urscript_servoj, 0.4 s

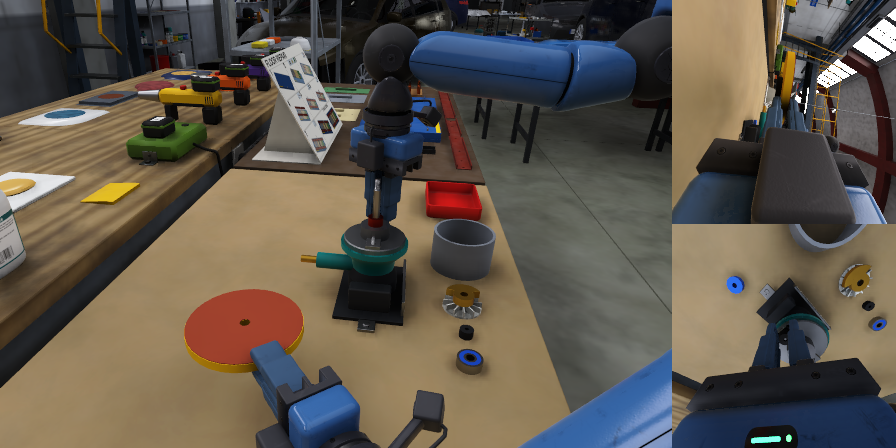R joints -15 15 81 0 -96 -56, 516 -98 121, 0 0 -100, -94 33 0, 17. L joints 29 9 39 107 -72 -45, 523 230 95, 80 -59 0, 0 0 100, 10. Torso joints 845. Base. Camera 336 523 416, 34 -83 -44, -92 -39 1
servoj([-0.2662, 0.2655, 1.4081, -0.0036, -1.6697, -0.9709]) # right
rq_move(210) # right
servoj([0.5084, 0.1525, 0.6793, 1.8700, -1.2614, -0.7859]) # left
rq_move(227) # left
set_torso([0.845])
set_base([0.000, 0.000, 0.0000])

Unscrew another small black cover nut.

servoj([-0.2621, 0.2904, 1.3719, 0.0004, -1.6579, -1.8594]) # right
rq_move(224) # right
servoj([0.5088, 0.1532, 0.6771, 1.8722, -1.2641, -0.7879]) # left
rq_move(255) # left
